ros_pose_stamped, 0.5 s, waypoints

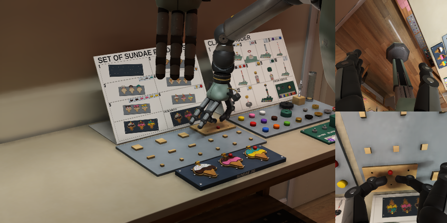R 308 -689 43, 2 2 -100, 77 64 3, 16, tips 0 -17 129, 23 103 129, 0 16 131, -23 103 129. L 449 185 507, 0 0 -100, 0 -100 0, 126, tips 0 76 145, 23 -74 147, 0 -74 147, -23 -74 147. Base. Camera 434 1120 765, 3 -93 -36, -100 -4 4
right_pose: {position: {x: 0.3081, y: -0.6890, z: 0.0426}, orientation: {x: 0.424, y: 0.906, z: 0.015, w: 0.002}}
right_gripper: {position: 0.0157}
right_thumb: {thumb_x: 0.0000, thumb_y: -0.0173, thumb_z: 0.1288}
right_index: {index_x: 0.0230, index_y: 0.1027, index_z: 0.1289}
right_middle: {middle_x: 0.0000, middle_y: 0.0161, middle_z: 0.1308}
right_ring: {ring_x: -0.0230, ring_y: 0.1026, ring_z: 0.1290}
left_pose: {position: {x: 0.4489, y: 0.1853, z: 0.5072}, orientation: {x: -1.000, y: -0.001, z: 0.001, w: 0.001}}
left_gripper: {position: 0.1261}
left_thumb: {thumb_x: 0.0000, thumb_y: 0.0757, thumb_z: 0.1449}
left_index: {index_x: 0.0230, index_y: -0.0740, index_z: 0.1466}
left_middle: {middle_x: 0.0000, middle_y: -0.0740, middle_z: 0.1466}
left_ring: {ring_x: -0.0230, ring_y: -0.0740, ring_z: 0.1466}
base: {forward: 0.0000, left: 0.0000, turn_left: 0.000}

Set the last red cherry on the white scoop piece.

right_pose: {position: {x: 0.3075, y: -0.6878, z: 0.0169}, orientation: {x: 0.428, y: 0.904, z: 0.014, w: 0.002}}
right_gripper: {position: 0.0156}
right_thumb: {thumb_x: 0.0000, thumb_y: -0.0174, thumb_z: 0.1289}
right_index: {index_x: 0.0230, index_y: 0.1031, index_z: 0.1285}
right_middle: {middle_x: 0.0000, middle_y: 0.0163, middle_z: 0.1308}
right_ring: {ring_x: -0.0230, ring_y: 0.1030, ring_z: 0.1286}
left_pose: {position: {x: 0.4489, y: 0.1851, z: 0.5072}, orientation: {x: -1.000, y: -0.001, z: 0.002, w: 0.000}}
base: {forward: 0.0000, left: 0.0001, turn_left: 0.000}
